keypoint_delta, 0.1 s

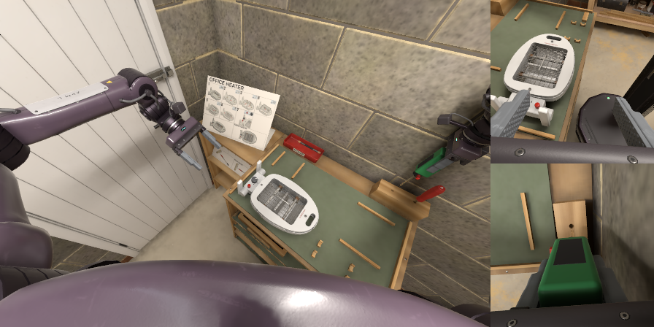R 643 474 337, -1 100 1, 64 0 77, 42. L -121 432 343, 71 57 -41, -50 0 -87, 91. Base. Head 5 54. Camera 742, 0 81 58, 100 0 0

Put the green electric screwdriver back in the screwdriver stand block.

R500503500505499506493500491 L500500500500500500500500500 B500500500
